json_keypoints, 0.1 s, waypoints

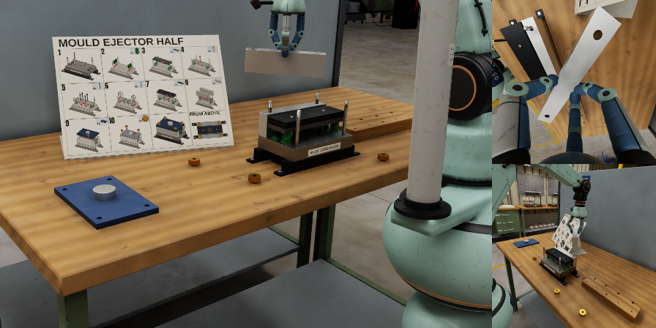R 527 -26 1148, 0 -1 -100, 71 -71 0, 16, tips 0 -35 146, 6 5 145, -4 5 146. Base. Camera -540 973 1380, 72 -60 -35, -63 -78 4
{"arm": {"points": [527.4, -24.9, 1267.5, 514.0, -12.9, 1147.5, 539.6, -38.5, 1147.6], "thumb": [0.0, -34.9, 145.9], "index": [5.6, 4.7, 144.7], "middle": [-3.9, 4.6, 146.1]}, "base": [0.0, 0.0, 0.000]}

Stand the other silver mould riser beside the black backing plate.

{"arm": {"points": [503.3, -19.2, 1292.5, 482.7, -4.5, 1172.7, 520.3, -34.5, 1172.2], "thumb": [0.0, -3.3, 131.4], "index": [-25.5, -14.3, 114.1], "middle": [29.8, -16.7, 111.0]}, "base": [-0.1, 0.1, 0.000]}
